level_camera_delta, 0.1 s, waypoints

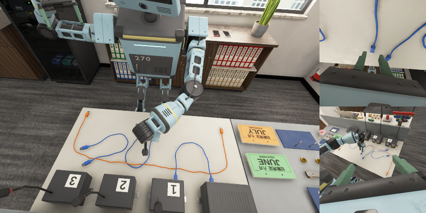R -381 268 659, 39 63 -67, -86 -2 -51, 110. L -18 727 400, 15 89 44, -95 0 32, 36. Base. Camera 789, 3 77 64, 100 -3 0

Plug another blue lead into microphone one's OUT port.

R500500501500500500500 L505539519499500500500 B500500500
